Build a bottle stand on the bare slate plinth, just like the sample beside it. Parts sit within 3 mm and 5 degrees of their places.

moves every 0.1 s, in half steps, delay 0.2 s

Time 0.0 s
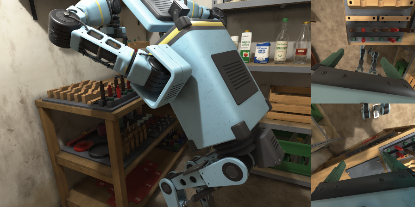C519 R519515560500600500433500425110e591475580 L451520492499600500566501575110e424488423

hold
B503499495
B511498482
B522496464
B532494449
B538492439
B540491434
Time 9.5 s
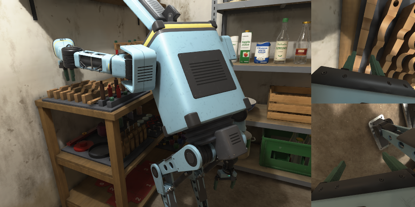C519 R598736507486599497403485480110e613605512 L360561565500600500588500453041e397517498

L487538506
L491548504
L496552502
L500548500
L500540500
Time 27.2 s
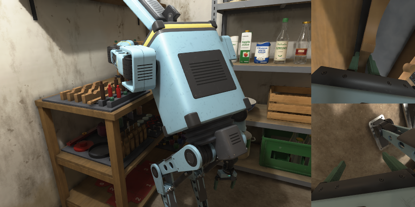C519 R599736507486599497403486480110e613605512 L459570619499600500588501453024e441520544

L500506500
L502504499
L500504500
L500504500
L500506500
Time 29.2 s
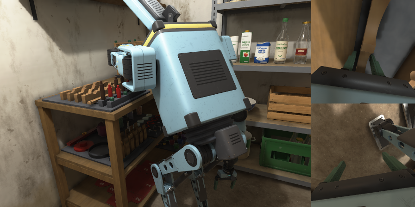C519 R599736507486599497403486480110e613605512 L459575619499600500588501452041e441523544

L500448500e505468497
L500438500e510460498
L499446498
L496464486
L490484469
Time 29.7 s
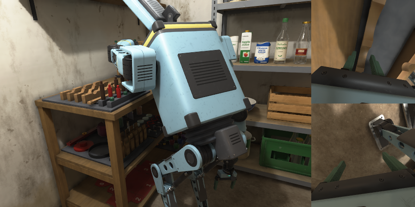C519 R599736507486599497403486480110e612605512 L459564619499600500588501452041e442516544

L479492446
L473496422500502500500
L468498407
L466500397500502500500e407496424
L465500395e417496420
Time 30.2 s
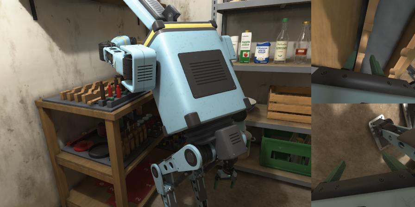C519 R599736507486599497403486480110e612605512 L455561606499600501588502452041e423515532

L466500392498502501500e427498419
L465502395e435502418
L465502395497502499500
L465500395499502498500
L464500393
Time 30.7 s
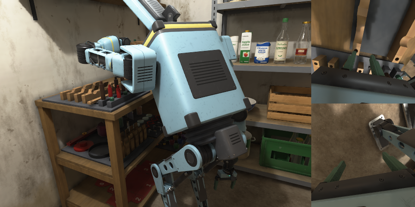C519 R599736507486599497403486480110e613605512 L444561575498600501587502450041e403515510

L464500393498502501500
L465502395e466504399
L466502394497502499500
L466500394499504498500
L465500395
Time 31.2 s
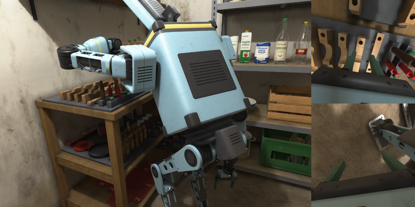C519 R599736507486599497403486480110e613605512 L436561550498600501586502449041e393517483

L465500395
L466502399498502501500
L468502407
L474500426
L484500452
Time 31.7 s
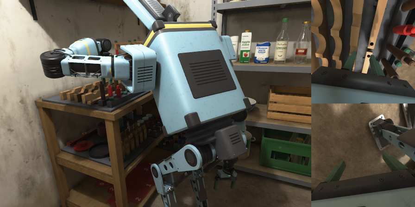C519 R599736507486599497403486480110e613605512 L426561520499600501585501447041e393522451

L493500475
hold
hold
hold
R500498500 L498498501
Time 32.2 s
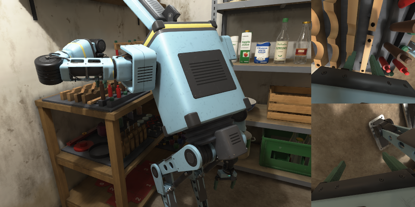C519 R599736507486599497403486480110e613605512 L423561513499600501585501447041e395524443

R499490503e501490497 L498488501e500494500
R497478503e501478497 L500476500e499486503
R495466504e501466497 L500464500e499476503
R497456503e509458491 L500456500e500470504
R499446503e520450482 L500446500e499468507
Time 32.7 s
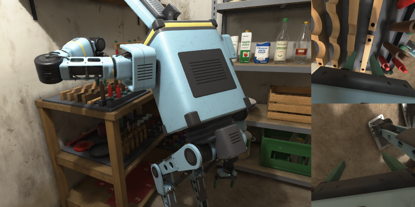C519 R598733508486599497403486480110e613600511 L423557513499600500585501447041e395521444

R499448503502498499500e518450483 L500446500501500502500e501468506
R499456503e509456491 L499452498e502466504
R498462501501500502500e502462499 L500460500e503466501
R498462501e502462499 L500460500e501466502
R499458503e505460497 L500458500e501466502
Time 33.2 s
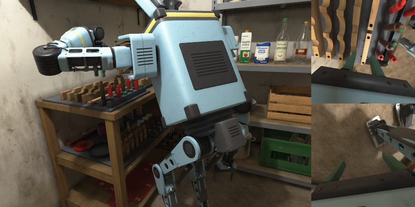C519 R598720509486599498403486479110e617588508 L423544513498600501585502447041e395512445

R499460503e502460499 L500460500e502466499
R501460502e500460500 L500460500e504464498
R498460501e501460502 L500458500e504462498
R500458500e504458498 L500456500e504462500
R500460500e500460500 L500458500e504464498
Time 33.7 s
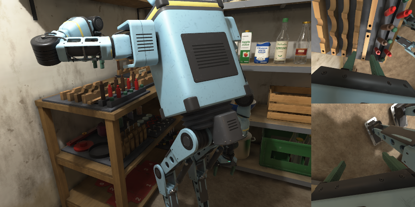C519 R597709509485599498403485479110e618577508 L423532513498600501585502447041e395502445

R498458501e500458500 L500460500e505464497
R502458499e500458500 L500460500e505464497
R504460494e499460503 L500462500e507466497
R505468491e489466510 L500472500e509470496
R506480489497500499500e486476509 Le507482497
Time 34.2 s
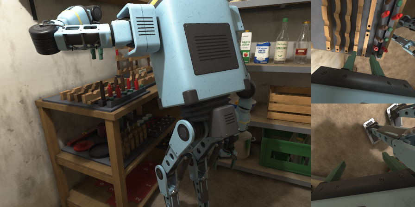C519 R597698509485599498403485479110e618566508 L423521513498600501585502447041e397492445

R508492488e493490503 L498500501497500499500
Re502498499 L500504500
R500500500
hold
hold
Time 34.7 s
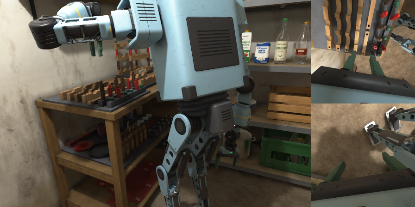C519 R599694507486599497403485479110e616563509 L423519513499600499585500447041e398490445

hold
B501498500
B502493501
B504489502
B506484503
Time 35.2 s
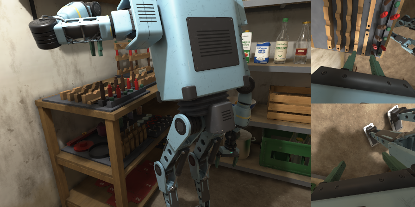C519 R599694508486599497403486479110e617563510 L424519513499600500585501447041e398490446

B507480503
B509477503
B510474504
B511471504
B512468505
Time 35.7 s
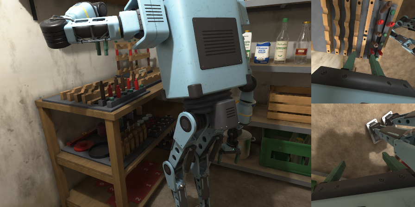C519 R606694517486599497403486478110e624563520 L431519521499600500586501448041e406490453

B513465505
B514463505
L501500502 B514463505
R500500500 B514462506
B514462506
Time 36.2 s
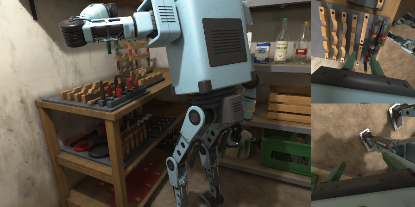C519 R620694536486599497404485476110e636563537 L444519537499600500587501450041e420490466

B514462506
B514463505
B514464505
B513466505
B512469505
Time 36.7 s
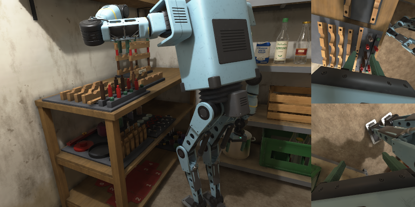C519 R632694554486599496405485474110e649563555 L457519551499600500588501452041e434490480

B511471504
B509474504
B508478503
B507482503
B506485502
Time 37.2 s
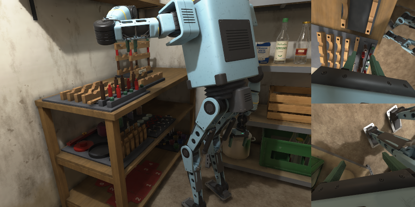C519 R640694566486599496405485473110e658563569 L465519561499600500588501453041e444490491

B504490502
B502494501
hold
hold
hold
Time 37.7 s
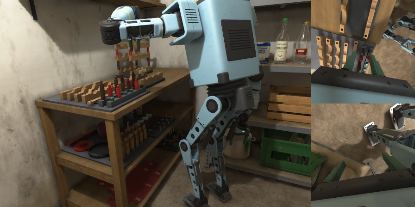C519 R643694571486599496405485472110e661563574 L468519564499600500588501453041e447490495

hold
hold
hold
hold
L498504494
L498508488
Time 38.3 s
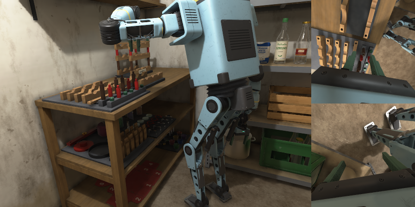C519 R643694571486599496405485472110e660563574 L468519564499600500588501453041e447490494

L493522471
L489538455500502500500
L487552447
L487560449
L491564459502502499500
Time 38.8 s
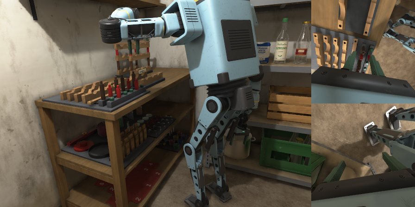C519 R643694571486599496405485472110e660563574 L466525557499600500588501453041e451487481

L494560472
L497550486
L499538496
L498524501
L500512500
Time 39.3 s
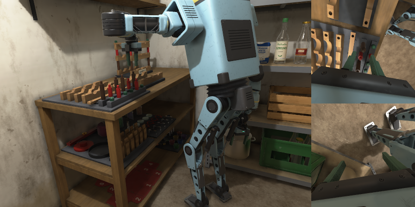C519 R643694571486599496405485472110e660563574 L464541549499600501588501452041e456484471

L500506500
hold
hold
hold
L500504500
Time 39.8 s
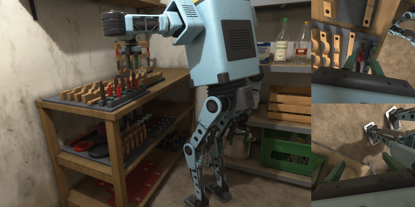C519 R643694571486599496405485472110e660563574 L464543549499600501588501452041e456484471

L500512500
L500528500
L501544502499498498500
L501554502
L498560501
L498556501
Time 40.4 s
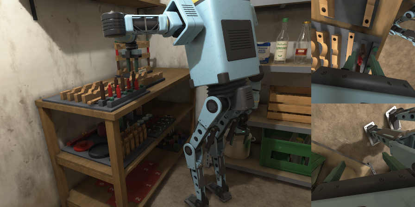C519 R643694571486599496405485472110e660563574 L464550549500600500588500453041e455486473

L500546500
L500530500
L500516500
L500506500
hold
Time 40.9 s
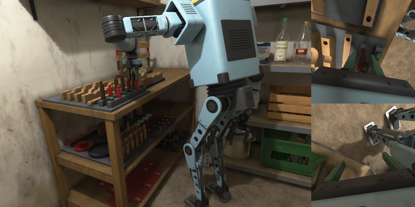C519 R643694571486599496405485472110e660563574 L464563549501600500588500453041e455488474

hold
L500500500500500500460
hold
hold
hold
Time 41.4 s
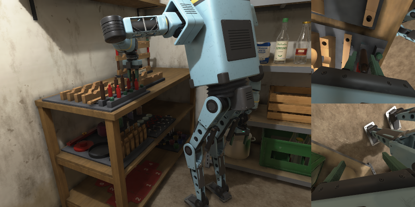C519 R643694571486599496405485472110e660563574 L464563549500600500588500453024e455489474

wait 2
L500494500
L500482500
L501460502
L503442507
L504442526
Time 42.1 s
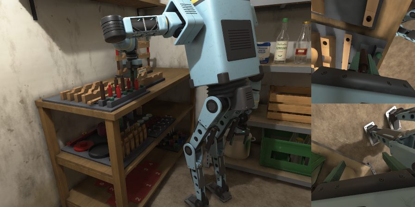C519 R643694571486599496405485472110e660563574 L464560549501600500588500453021e455487474

L506454549
L507474576
L511488596e467558600
L512498605e473552615
L512500606
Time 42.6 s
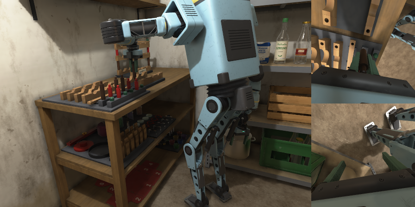C519 R643694571486599496405485472110e660563574 L466548565501600500588500453021e449496489

L513500608
L513498608
L513500608
L512502606
L512500606
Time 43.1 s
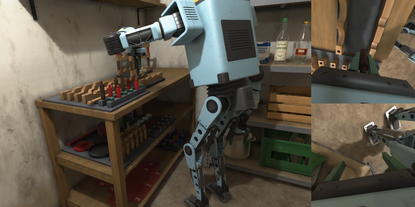C519 R643694571486599496405485472110e661563574 L469548591500600500588500453021e448506520

L512500606
L513500608
L513500608
L512500606
L512502605e546480589
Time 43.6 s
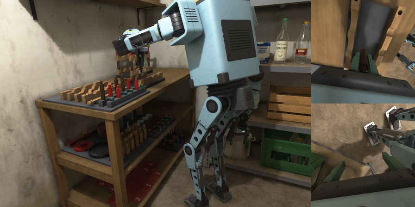C519 R643694571486599496405485472110e661563574 L473548623500600499588500452021e456508549

L511500598
L510500588
L507500570
L504502550
L501504530
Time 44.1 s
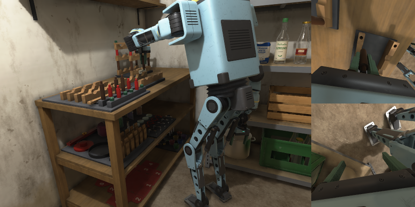C519 R643694571486599496405485472110e661563574 L476548645499600499588500452021e470502570

L499508515
L498506507
L501506502
hold
hold
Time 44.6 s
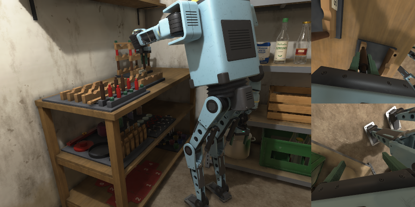C519 R643694571486599496405485472110e661563574 L476549651499600500588501452021e473502574

hold
L500508500502500499500
L500514500
L500516500
L500510500500502500500
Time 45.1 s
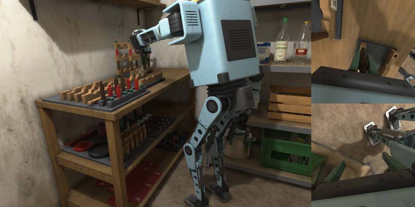C519 R643694571486599496405485472110e661563574 L477551651499600501588501452021e473503574

L500508500
L500506500
L500506500
L500506500
L500506500
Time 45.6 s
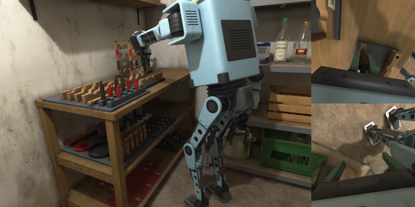C519 R643694571486599496405485472110e661563574 L477554651499600501588501452021e473504574

L500506500
L500508500
L500510500
L500510500
L500510500
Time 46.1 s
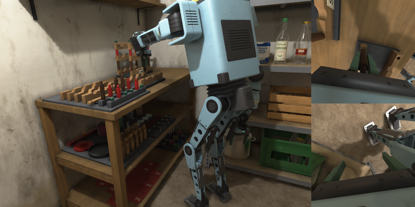C519 R643694571486599496405485472110e661563574 L477556651499600501587501452021e474505573

L500510500
L500508500
L500508500
hold
hold
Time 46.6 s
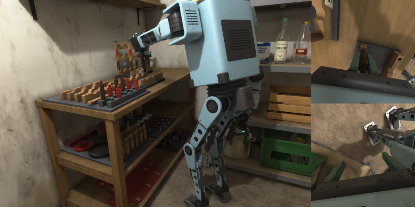C519 R643694571486599496405485472110e661563574 L477557651499600501587501452021e474505574

L500508500500500500520
hold
hold
hold
L500494500
L500488500
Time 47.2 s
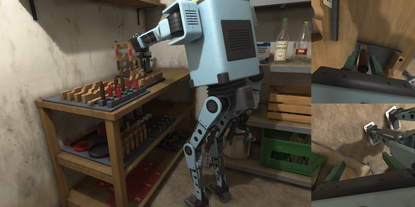C519 R643694571486599496405485472110e661563574 L477558651499600501587501452041e474506573

L500470500
L500444500
L500428500
L499428498
L497444486
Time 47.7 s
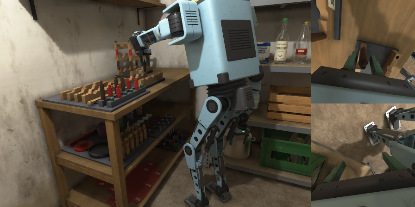C519 R643694571486599496405485472110e661563574 L477547652499600501587502452041e473501574

L494466466e470488471
L486486441
L481494415
L479500399e431504408
L478500391e434496399
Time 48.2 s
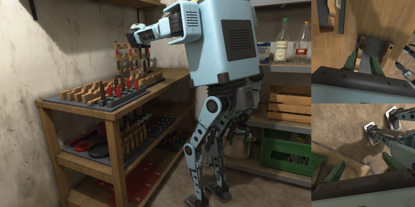C519 R643694571486599496405485472110e660563574 L474539640499600501588502452041e463500564

L479500388e446502396
L479502388e457506397
L477502389
L478500391
L480500390
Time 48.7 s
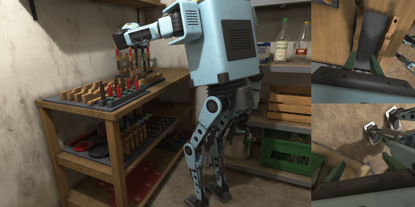C519 R643694571486599496405485472110e660563574 L468539610499600501588502452041e449500536

L479500388
L477500389
L478500391
L478502391498498501500
L478500391
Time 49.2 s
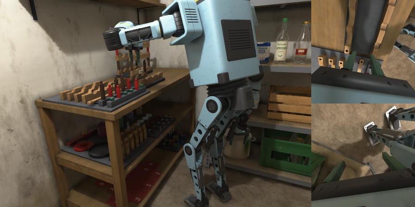C519 R643694571486599496405485472110e660563574 L463539583500600501588501452041e446497505

L477500389
L477500389
L480500390
L481500392
L480500396497500499500
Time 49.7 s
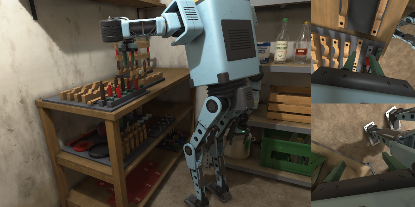C519 R643694571486599496405485472110e660563574 L456539551499600501588501453041e455484473

L480500403
L482500419
L487502438
L492510460e531488474
L494520479
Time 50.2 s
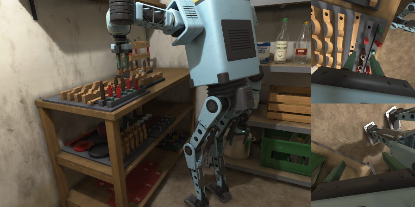C519 R643694571486599496405485472110e660563574 L452539527500600500588500453041e472470454

L496522491
L499518496
L500512500
hold
hold
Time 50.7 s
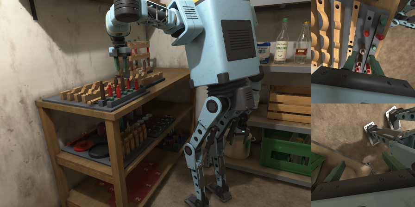C519 R643694571486599496405485472110e661563574 L451544524500600500588500452041e474470452

hold
L498504501
L499512503
L499528503
L498542501502500499500
L500554500
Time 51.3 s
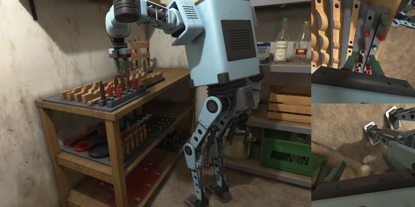C519 R643694571486599496405485472110e661563574 L451546525500600500588500453041e472470453

L500558500
L500554500
L498544501
L500530500
L500518500
